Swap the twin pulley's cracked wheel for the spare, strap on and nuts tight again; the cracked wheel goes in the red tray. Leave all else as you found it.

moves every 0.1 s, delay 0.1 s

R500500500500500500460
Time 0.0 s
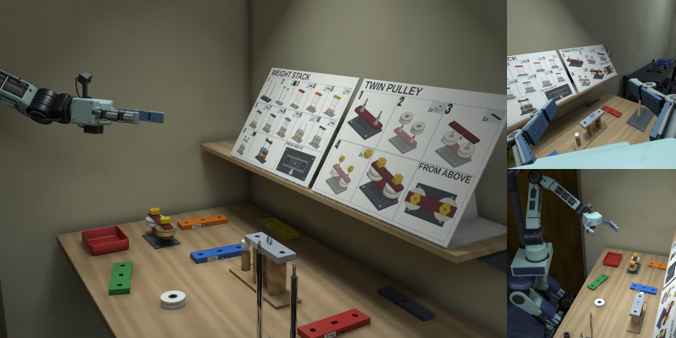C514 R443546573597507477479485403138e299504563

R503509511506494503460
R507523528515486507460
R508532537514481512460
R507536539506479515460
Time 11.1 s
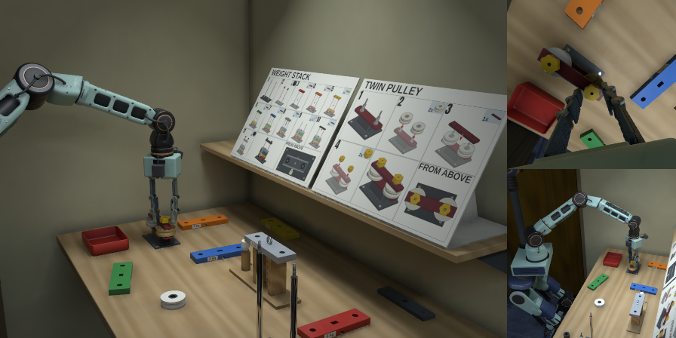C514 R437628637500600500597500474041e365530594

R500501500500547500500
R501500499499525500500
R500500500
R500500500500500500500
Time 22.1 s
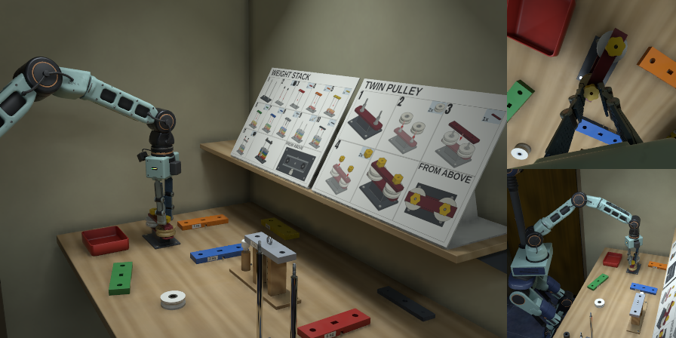C514 R437628637500600500524500597029e373525587

R500499500500443500500
R500499500500444501500
R500499500500444501500
R499499500500444500500
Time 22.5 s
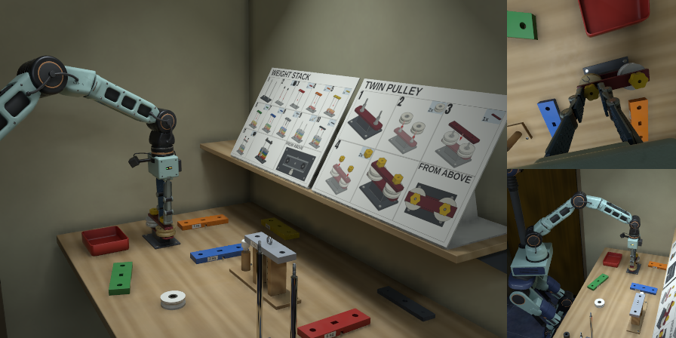C514 R437628637500600499442500581029e377524583

R499499500501443500500
R499499500500444500500
R500499500500444500500
R500499500500444501500
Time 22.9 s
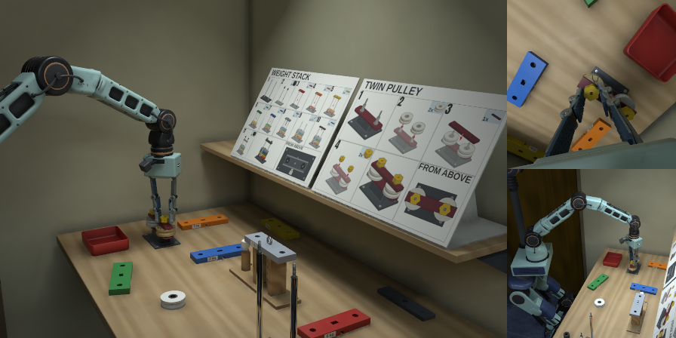C514 R437628637500600500400500509029e382522578

R500499500500443500500
R499499500500444500500e508500492
R499499500500444501500
R500499499500443500500
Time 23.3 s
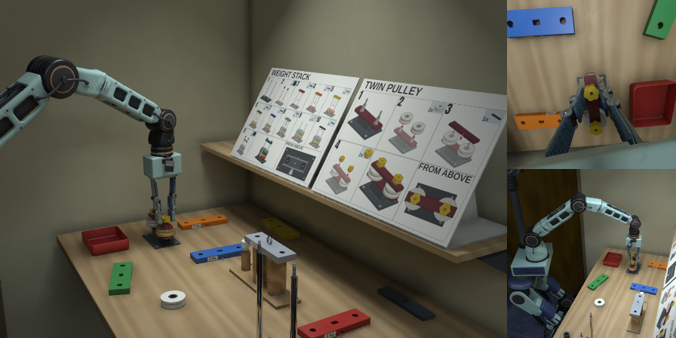C514 R437628637500600500436500423029e387523573

R500499499500443500500
R500499499500443501500
R500499499500444500500
R500499499500444500500
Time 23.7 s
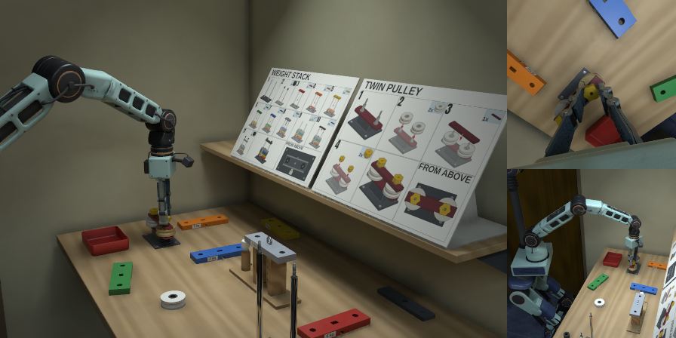C514 R437628637500600500517500401029e392524569

R500499500500444500500
R500499500500444500500
R500499500500463500500
R500499500500486500500
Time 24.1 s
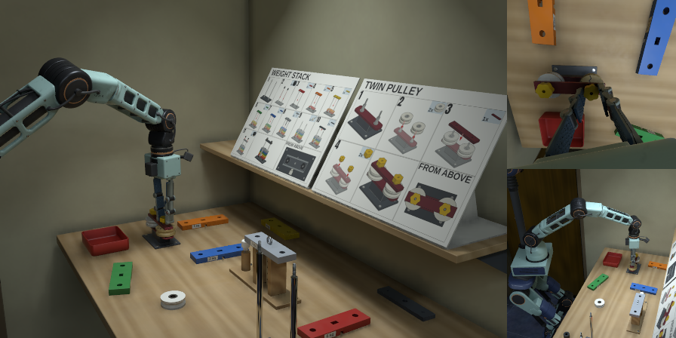C514 R437628636500600500579500438029e396526565

hold
hold
R500499500500500500511
hold
hold
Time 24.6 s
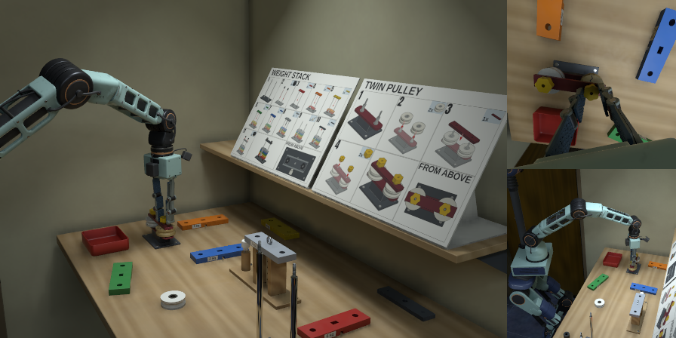C514 R437628636500600500580500440032e397526565

hold
R500500500500509500500
R500500499500531500500
R499500499500549500500
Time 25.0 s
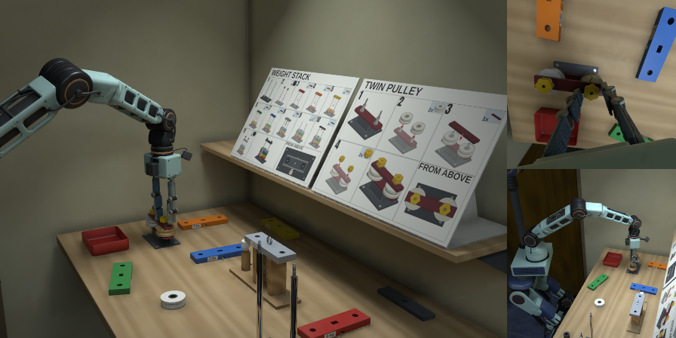C514 R437628637500600500577500436041e396525565

R499500500500555501500
R500500500500556500500
R500500501499556500500e486496513
R499500501500556500500
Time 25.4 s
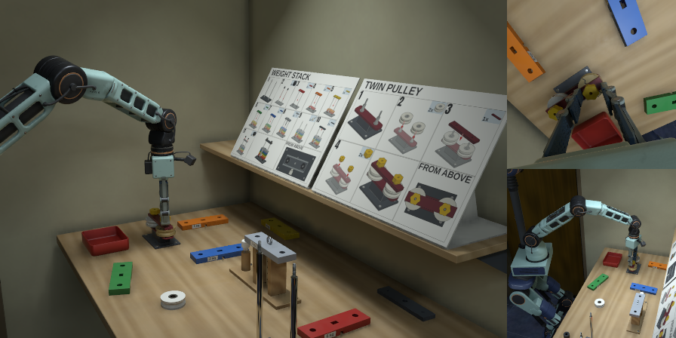C514 R437628636500600500497500400041e390523570

R500500500500556500500
R501500499500556500500
R500500500500556500500
R500500500500556500500
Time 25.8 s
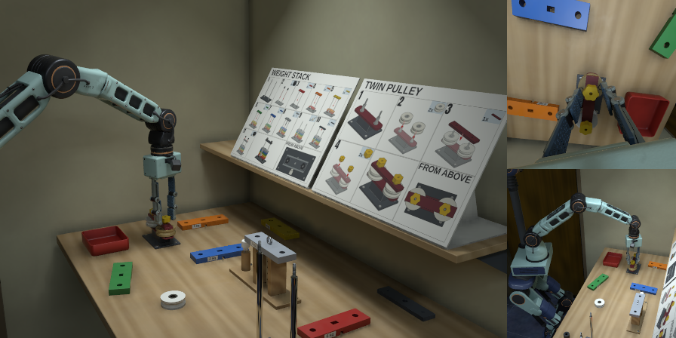C514 R437628636500600500422500437041e385522574

R500500500500556500500
R500500501500557501500
R500501500500556501500
R500501500499557500500
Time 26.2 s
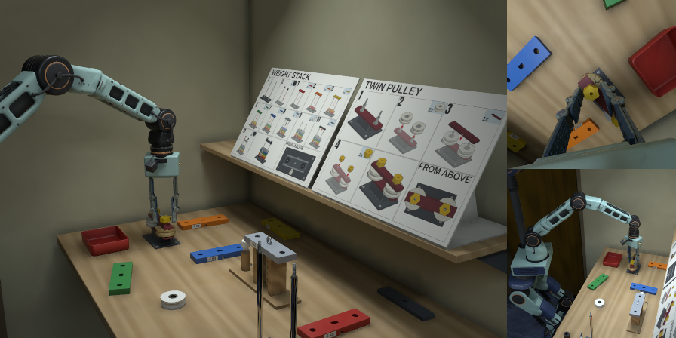C514 R437628637500600500400500506041e382522577

R500500500499556500500
R500500500500556500500
R500500500500556500500
R500500500500556500500
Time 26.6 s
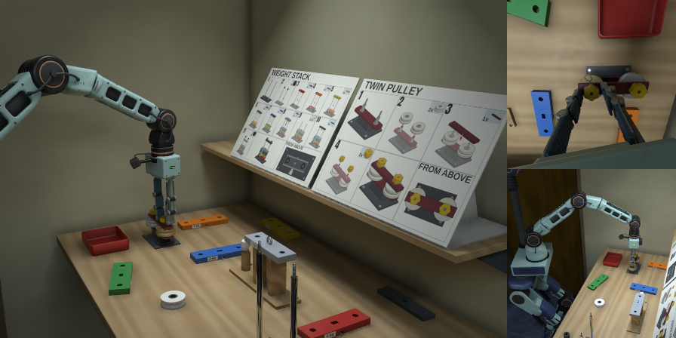C514 R437628637500600500440500580041e378523582

R500500500500556500500
R500500500500556500500e488506512
R500500500500556500500
R500500500500556500500
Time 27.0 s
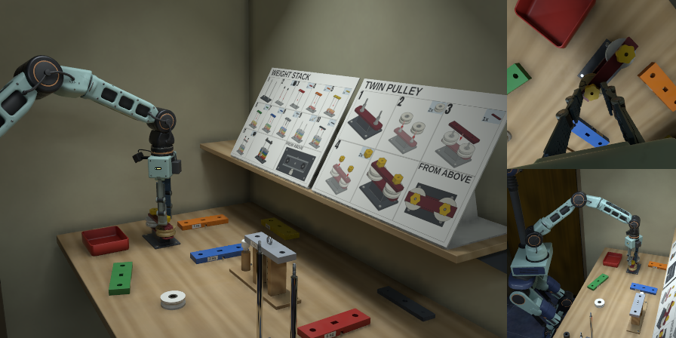C514 R437628637500600500521500598041e373525586

R500500500500556500500
R500501500500556500500
R500500500500557500500
R500500500500556500500
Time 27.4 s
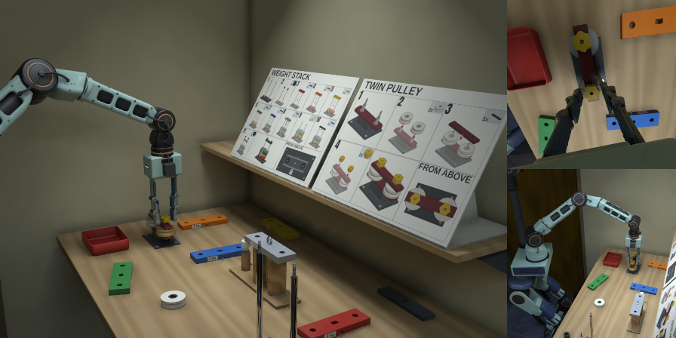C514 R437628637500600500588500548041e369527590

R500501500499556500500
R500500500500556500500
R500500500500556500500
R500500500500547500500
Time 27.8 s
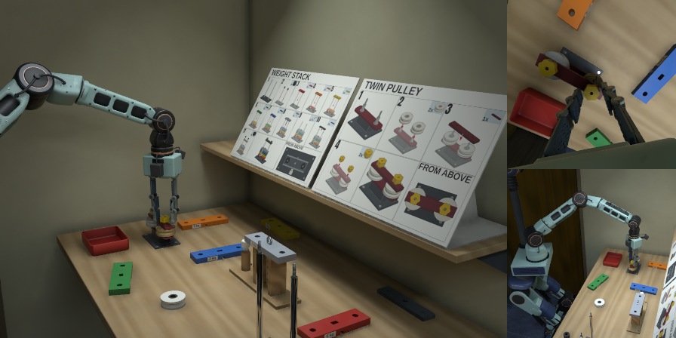C514 R437628637500600500593500464041e365530594

R500500501500525500500
R500500500500508500500
hold
hold
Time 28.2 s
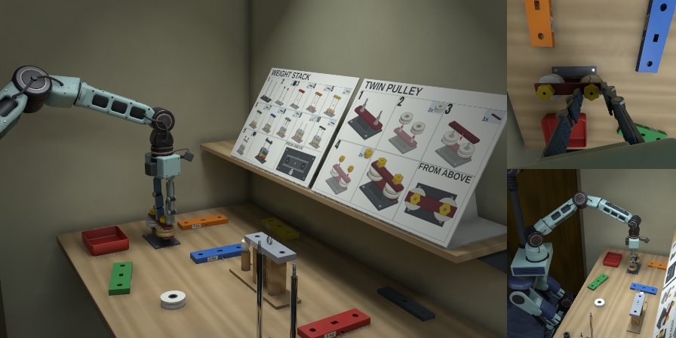C514 R437628637500600500569500428041e363532596

hold
hold
R500501500
hold
hold
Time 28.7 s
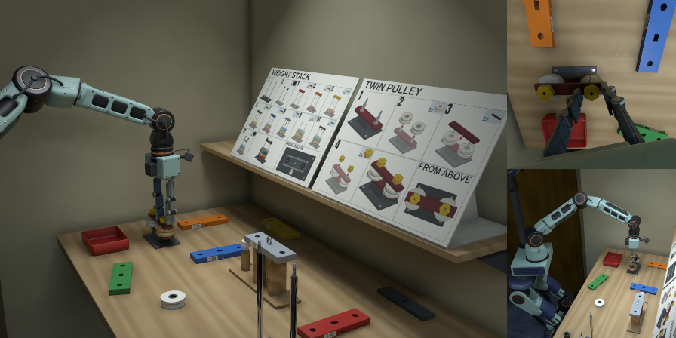C514 R437628637500600500569500428041e363532596

hold
R500500500500500500475
hold
hold
hold
